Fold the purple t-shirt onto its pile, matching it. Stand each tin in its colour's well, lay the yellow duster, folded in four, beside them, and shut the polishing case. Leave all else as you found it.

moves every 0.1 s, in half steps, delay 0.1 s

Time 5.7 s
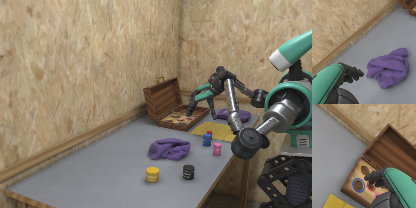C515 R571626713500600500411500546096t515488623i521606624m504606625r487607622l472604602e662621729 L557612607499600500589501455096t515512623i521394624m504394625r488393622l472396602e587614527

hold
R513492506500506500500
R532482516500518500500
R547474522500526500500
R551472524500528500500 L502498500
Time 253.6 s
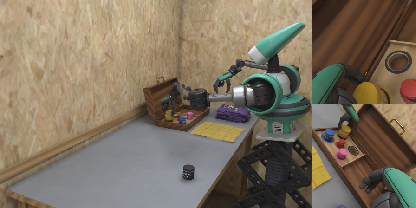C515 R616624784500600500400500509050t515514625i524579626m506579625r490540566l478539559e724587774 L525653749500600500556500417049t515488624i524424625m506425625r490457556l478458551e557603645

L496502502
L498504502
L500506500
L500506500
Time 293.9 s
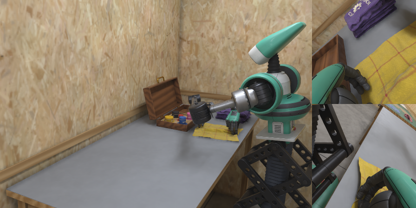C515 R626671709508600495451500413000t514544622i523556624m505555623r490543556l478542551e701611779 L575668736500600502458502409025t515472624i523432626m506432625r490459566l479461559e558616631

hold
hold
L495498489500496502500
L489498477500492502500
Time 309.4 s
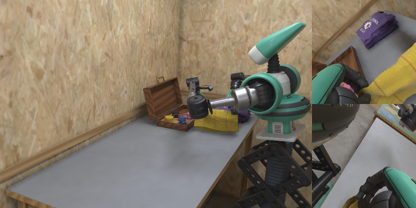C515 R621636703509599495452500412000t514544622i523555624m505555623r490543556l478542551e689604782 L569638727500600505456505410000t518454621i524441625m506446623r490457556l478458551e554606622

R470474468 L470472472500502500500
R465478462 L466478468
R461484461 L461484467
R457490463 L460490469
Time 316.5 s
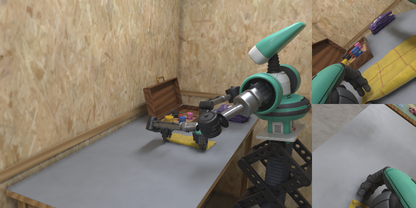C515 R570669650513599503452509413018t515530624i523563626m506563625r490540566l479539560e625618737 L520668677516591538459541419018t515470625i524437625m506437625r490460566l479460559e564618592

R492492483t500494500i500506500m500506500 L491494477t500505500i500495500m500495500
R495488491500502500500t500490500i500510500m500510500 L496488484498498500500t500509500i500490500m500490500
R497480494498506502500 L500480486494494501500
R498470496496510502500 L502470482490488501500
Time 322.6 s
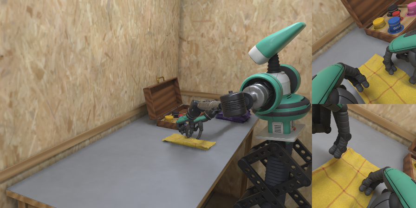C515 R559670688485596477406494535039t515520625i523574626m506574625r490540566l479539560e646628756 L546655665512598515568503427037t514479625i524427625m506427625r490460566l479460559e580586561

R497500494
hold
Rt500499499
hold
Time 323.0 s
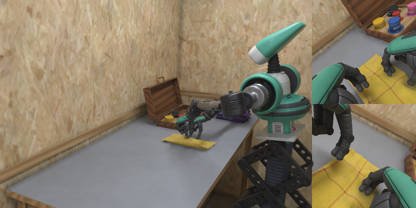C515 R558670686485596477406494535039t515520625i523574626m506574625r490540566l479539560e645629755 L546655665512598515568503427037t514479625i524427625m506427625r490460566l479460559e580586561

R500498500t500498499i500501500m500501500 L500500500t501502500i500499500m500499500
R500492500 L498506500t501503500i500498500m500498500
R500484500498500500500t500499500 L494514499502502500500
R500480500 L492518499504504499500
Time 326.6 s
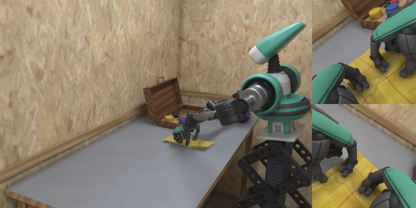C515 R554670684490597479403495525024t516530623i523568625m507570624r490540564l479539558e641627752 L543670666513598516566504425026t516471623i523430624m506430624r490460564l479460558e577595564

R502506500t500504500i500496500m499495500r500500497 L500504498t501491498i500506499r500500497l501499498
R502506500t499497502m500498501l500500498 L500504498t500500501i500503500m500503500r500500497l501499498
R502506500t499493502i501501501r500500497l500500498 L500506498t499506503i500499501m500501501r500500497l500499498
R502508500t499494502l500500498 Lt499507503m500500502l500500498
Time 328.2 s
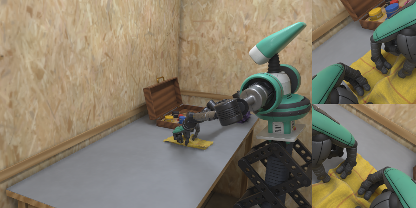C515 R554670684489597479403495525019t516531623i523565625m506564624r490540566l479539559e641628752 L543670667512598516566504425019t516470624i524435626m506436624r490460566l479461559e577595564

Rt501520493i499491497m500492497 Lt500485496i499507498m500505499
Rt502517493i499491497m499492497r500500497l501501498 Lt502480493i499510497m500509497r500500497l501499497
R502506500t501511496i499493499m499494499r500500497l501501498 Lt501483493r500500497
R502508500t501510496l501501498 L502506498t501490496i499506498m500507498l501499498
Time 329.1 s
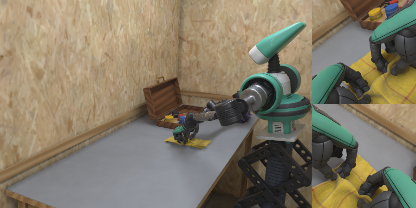C515 R554670683489597479403495525001t516543621i523559624m506559623r490540558l479540553e641628752 L543670667512598516565504425000t517456621i523442624m506442623r490460559l479460554e577595564

Rt501512495i499492497m500493498r499502500 Lt500489496i499507498m500505499r500499499
Rt503522489i498487495m500488496 Lt502478489i498512495m499511496
Rt503523488i498487495m499488495r500501500 Lt502477488i498513495m499512495r499499499
Rr500501499 Ll500499499
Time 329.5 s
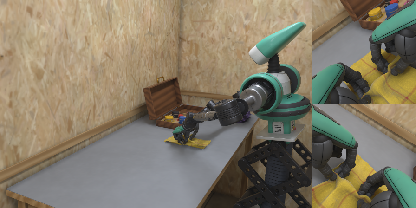C515 R554670684489597479403495525000t516543622i523558624m507558623r490542557l478541552e641628752 L543670667512598516565504425000t517456621i523443624m506443622r490458557l478459552e577595564

Rt503523488i498487495m499488495 Li498514495r500499499
Ri497486495 Lt502477488m500510496r500499499
Rt503523488r500500499 L499510496m500511496
Rt502524488m499487495 Li498514494
Lt502476487i497515494
Ri498485494 L501508496m498511495
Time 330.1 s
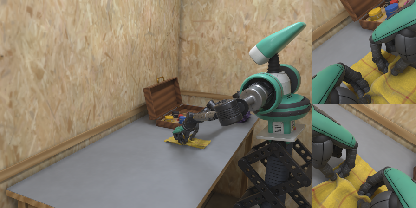C515 R554670683489597479403494525000t516543622i523558625m506557623r490543556l478541551e641628752 L543670667512598517566505425000t518456622i524443624m507444623r490457556l478458551e577595564

hold
Rt503525487 Lm499511495
Rm499487494
hold
R502510502
R502506502 L500502498
R502498502 L499496496
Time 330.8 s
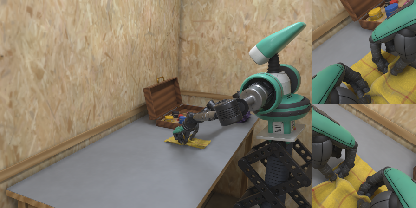C515 R554670683489597479403495525000t517543622i524558625m507557623r490543556l478541551e641628752 L543670667512598516566504425000t517456621i522443625m506445623r490457556l478458551e577595564

R502484504499500496500 L498482496
R501468506 L498466496m499511495
R501452508502500498500m499487494 L500452498500498500500t502475488
R501446510 L500446498
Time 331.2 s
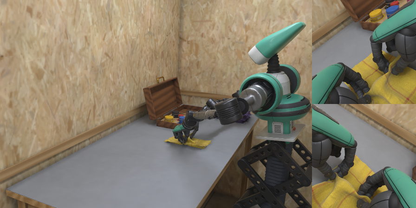C515 R554667684491597479403496525000t517543622i524558625m507557623r490543556l478541551e640627752 L543667666513598516566504425000t517456621i522443625m506445623r490457556l478458551e577593564

R499442510 L498442496500498498500i498516494
R500442512500498500500t502526487m497486494e492472513 L496442499500496500500t502475487m499512494
R498442514500496500500e494470515 L496442501500496500500i498518493
R498442516502496502500i497484494e496472515 L496442502502496502500
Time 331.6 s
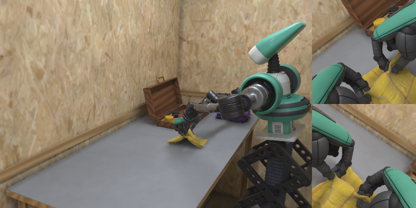C515 R554656685491597479403496524000t517543622i524558625m507557624r490543556l478541551e639622754 L543656667513598517567504426000t518454622i523442626m506446623r490457556l478458551e579588562

R498442516502496502500e496474513 L496442502502494502500t501476487m500510495
R498442514500496502500e496474513 L497444504502494502500
R498442516500496502500t503527486m501486492 L497442504502494502500t499475487
R498444516500496502500 L497442504502494502500
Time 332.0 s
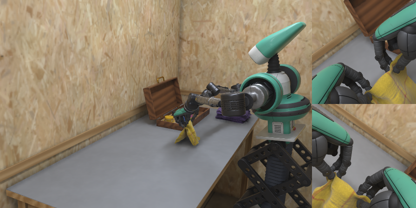C515 R554646687491597479402495521000t517543622i525557625m504556624r490543556l478541551e637617756 L543645668512597519569505428000t520454622i526442626m505450622r490457556l478458551e580585561

R498448516502496502500 L498448502i494519492
R500456514502496502500 L496456502502496502500m500508496
R499470510 L496470501t499476486
R499480510 L496480499500498500500
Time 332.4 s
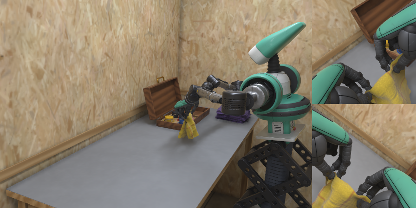C515 R553634689490597479402493518000t517543622i525558625m504556624r490543556l478541551e637612758 L543634669510597521572508431000t521453622i527441626m504451622r490457556l478458551e581584561

R499490508500500500500 Lt499476486m501505497
L498496496i493521492
Ri495484493m502486493 Lt502482490
hold
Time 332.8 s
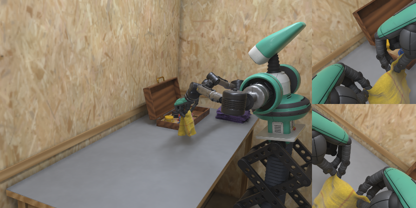C515 R553631690489597479402493517000t517543622i525558625m503556624r490543556l478541551e637611758 L543631670510597522572508431000t516446619i526440626m505457618r490457556l478458551e581584561

Ri496483493
Lt504483490i496523490
Rt501527486
hold
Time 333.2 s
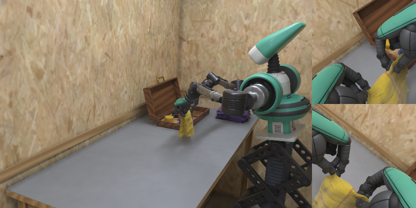C515 R553631690489597479402493517000t519543622i524559626m509556625r490543556l478541551e637611758 L543631670510597522572508431000t515445619i523439627m505458618r490457556l478458551e581584561

Li498524491m500500501
Ri496481492
Rm496485492
Rt500528486 Li490518493m500502499
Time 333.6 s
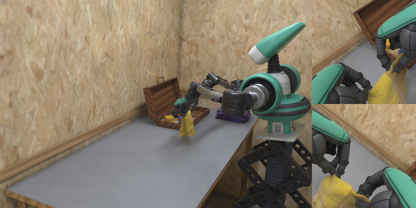C515 R553631690489597479402493517000t519543623i525558626m509556625r490543556l478541551e637611758 L542631669510597522572508431000t516444618i530444626m505457619r490457556l478458551e581584561

Ri494483493
Rt500528485
Ri494482493 Li494519491
Ri495481492m498485492 Lt505485491
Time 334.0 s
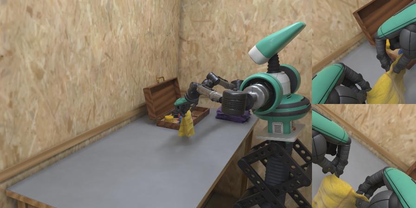C515 R553631690489597479402493517000t519544623i525559626m507556625r490543556l478541551e637611758 L543631670510597522572508431000t514443618i525444626m505459617r490457556l478458551e581584561

hold
Li491515493
Rt500528485i496480492 Lm500503499
Li491515494
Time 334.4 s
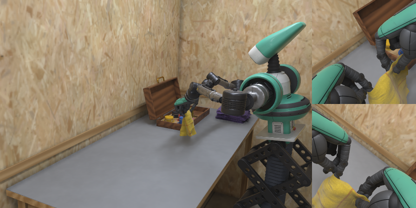C515 R553631690489597479402493517000t520544623i524559626m510555625r490543556l478541551e637611758 L542631670510597522572508431000t516441617i529447625m505457619r490457556l478458551e581584561

Li493516493
Rt499529485m495484492 Lt504490494m501502500
hold
Lt504492495m501502499
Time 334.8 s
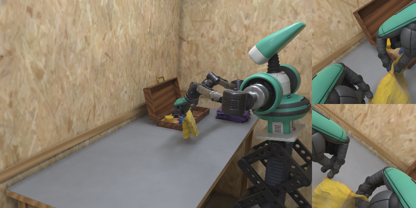C515 R553631691489597479402493517000t520543623i526558626m510555625r490543556l478541551e637611758 L542631669510597521572507431000t515437615i524452623m504458619r490457556l478458551e581583561

Lt501491494m500503498
hold
hold
Lt501491495
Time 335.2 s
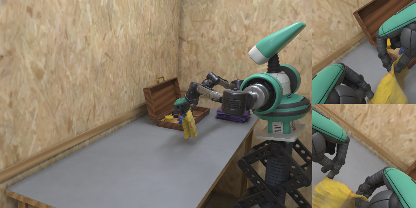C515 R553631691489597479402493517000t520543623i526558626m509555626r490543556l478541551e637611758 L542631669510597521572508431000t517437615i525452623m505458619r490457556l478458551e581583561

hold
hold
hold
Lt502491494
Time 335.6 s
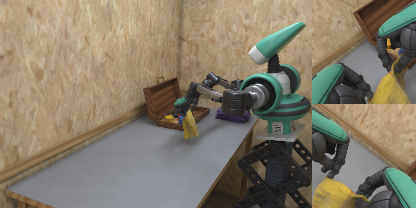C515 R553631691489597479402493517000t520543623i526558626m509555626r490543556l478541551e637611758 L542631669510597522572508431000t517437615i525452623m505458619r490457556l478458551e581583561

hold
hold
hold
hold
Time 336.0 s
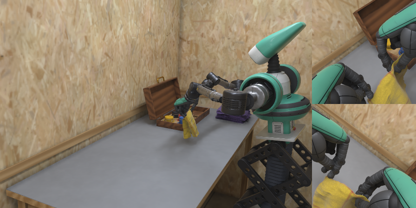C515 R553631691489597479402493517000t520543623i526558626m509555626r490543556l478541551e637611758 L542631669510597522572508431000t517437615i525452623m505458619r490457556l478458551e581583561

hold
hold
hold
R499500494 L502500504
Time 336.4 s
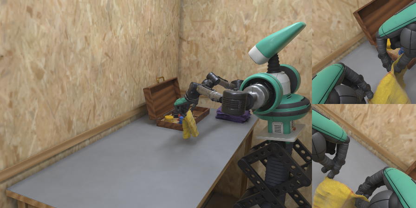C515 R553631691489597479402493517000t520543623i526558626m509555626r490543556l478541551e637611758 L542631669510597522572508431000t517437615i525452623m505458619r490457556l478458551e581583561

R497500490 L505500507
R497500492
L500498502
hold
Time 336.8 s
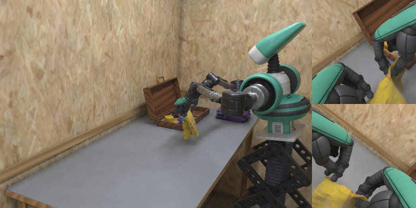C515 R552631689489597479402493517000t520543623i526558626m509555626r490543556l478541551e636612757 L543631670510597522572508431000t517437615i525452623m505458619r490457556l478458551e580584561

hold
hold
hold
hold
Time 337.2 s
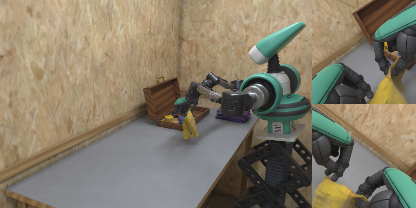C515 R552631689489597479402493517000t520543623i526558626m509555626r490543556l478541551e636611757 L543631670510597522572508431000t517437615i525452623m505458619r490457556l478458551e580585561

L502494500502498498500
L504486499504496498500t501498498i496506497m500498500r500500501l501501501
L506484499506496497500t499519506i499493501m501487504r500502504l500501501
L506488499506496497500t499536509i500479502m501474506r500502507l501503505
L506494501504496498500t499542509i502477502m501469507r500501504l500502505
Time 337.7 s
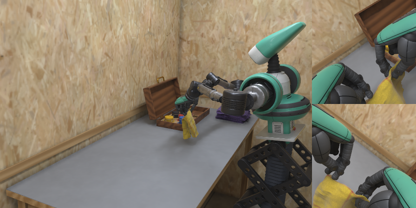C515 R552631689489597479402493517000t520543623i526558626m509555626r490543556l478541551e636611757 L543629670511597523574508433000t516437615i524451623m505457619r490457557l478458552e581583561

L504496501504496498500t498541511i501477502m501469508r500500502
L502498500505496495500t498540511i502477504r500500502l500500502
L502500498505496495500t497539511i502479505m500473510l501500502
L502502498504496498500i503479506r500500502
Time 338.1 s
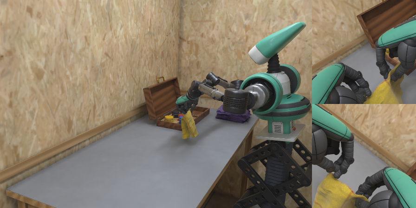C515 R552631689489597479402493517000t520543623i526558626m509555626r490543556l478541551e636612757 L544628671513595527576508435000t517441613i523447620m505451615r490459562l478461557e582582560

L502504498504496498500t497537509i502481504r500500502l500500502
L500508500t499512501i500494501
L500512502502498500500i499498500m501499501l500500501
L502518504r500501501
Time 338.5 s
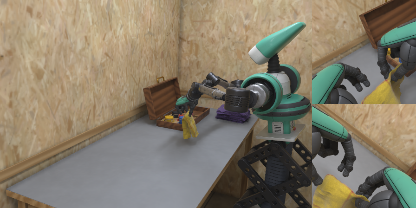C515 R552631689489597479402493517000t520543623i526558626m509555626r490543556l478541551e636611757 L544629670514594530578509438040t513480624i526425626m505425625r490459565l478461559e583580559

L502520504t501500500m501501500
L502522504i499501500m500501500
L502520504
L502512504t501499500i499501499
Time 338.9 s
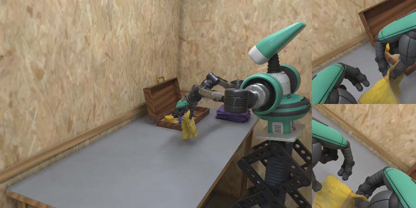C515 R552631689489597479402493517000t520543623i526558626m509555626r490543556l478541551e636611757 L545633671514594531578509438041t514482624i525425626m506425625r490460566l478461560e582582560

L502504502
hold
hold
Li500501500m500502500
Lt500496500i500504500m500505500
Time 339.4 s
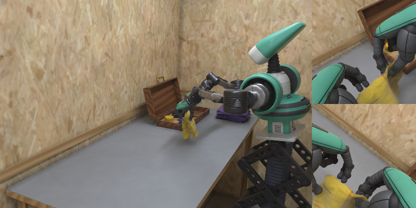C515 R552631689489597479402493517000t520543623i526558626m509555626r490543556l478541551e636611757 L545635672514594531578509438040t515481624i524426625m506426625r490460566l478461560e582582560

hold
Li500504500m501505500
Lt500497500i500504500m501505500
Lt500497500i500504500m500505500
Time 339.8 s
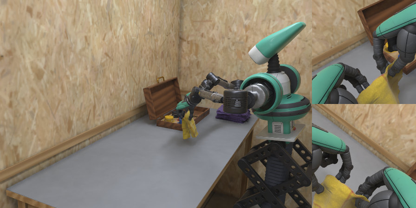C515 R552631689489597479402493517000t520543623i526558626m509555626r490543556l478541551e636612757 L545635672514594531578509438031t515477624i524430625m506431625r490460566l478461560e582582560

Lt500497500i500504500m500505500
Lt500497500i500504500m500505500
Lt500497500i500504500m500505500
Lt500497500i500504500m500505500
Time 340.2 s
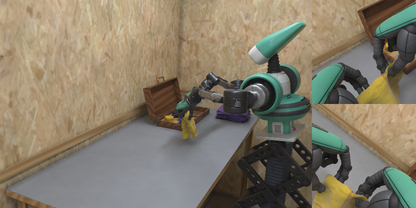C515 R552631689489597479402493517000t520543623i526558626m509555626r490543556l478541551e636611757 L545635672514594531578509438022t515474624i524436625m507438625r490460566l478461560e582582560

Lt500496500i500504500m500505500
Li500504500m500505500
Lt500496500i500504500m500505500
Lt500496500i500504500m500505500
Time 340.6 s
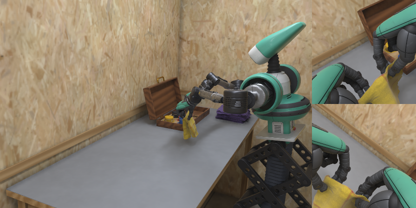C515 R552631689489597479402493517000t520543623i526558626m509555626r490543556l478541551e636611757 L545635672514594531578509438013t515470624i524440625m506444626r490460566l478461560e582582560

Lt500496500i500505500m500506500
Lt500496500i500505500m500506499
Ri494480492 Lt500496500i500505500m500506499
Lt500496500i500505500m500504500
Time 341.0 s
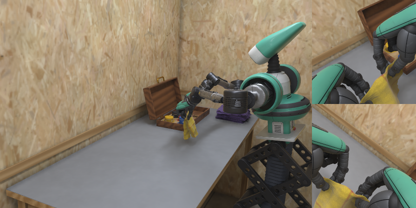C515 R552631689489597479402493517000t520543623i526558626m509555626r490543556l478541551e636612757 L545635672514594531578509438003t515466624i524446626m507450625r490460566l478461560e582582560

Lt500495500i499506500
Rm496485491 Lt500494500i499507499
Ri498479491 Lt499492499
Rt501530484 Lt500493498m499504498
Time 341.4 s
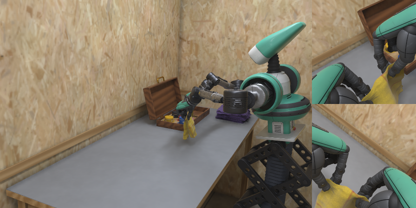C515 R552631689489597479402493517000t519543623i521559627m508554625r490543556l478541551e636612757 L545635672514594531578509438001t516466626i525449626m507451627r490460566l478461560e582582560

Lt500486496i497508497m499507496r500500498l501500498
Lt501480493i496511496m498511494r500500497
Lt501478492i496512495m498511493l501500497
Lr500500497
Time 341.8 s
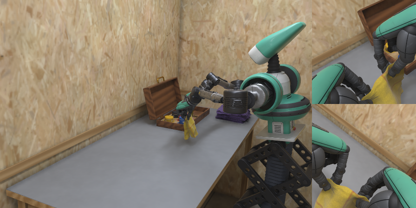C515 R552631689489597479402493517000t518543623i521559627m508554625r490543556l478541551e636612757 L545635672514594531578509438000t515464625i525449626m506451627r490460564l479461558e582582560

Lm500511494r500500497l501500497
Lr500500497
Li495511496r500500497l500500498
Lr500500497l500500498
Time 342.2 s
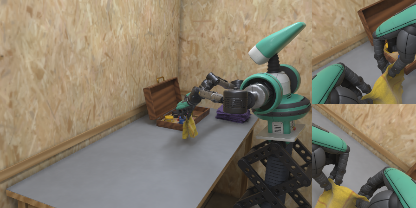C515 R552631689489597479402493517000t518543623i521559627m508554625r490543556l478541551e636612757 L545635672514594531578509438000t517463625i526449626m503454625r490460561l479461555e582582560

Ll500500498
Lm502507496r500499498l500499498
hold
Lr500499499l500499499
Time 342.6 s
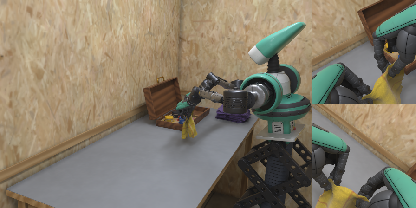C515 R552631689489597479402493517000t518543623i521559627m508554625r490543556l478541551e636612757 L545635672514594531578509438000t517463625i526449626m504454625r490460558l479460552e582582560

Lr500499499l500499499
hold
Lr499499499l500499499
Lr499499499
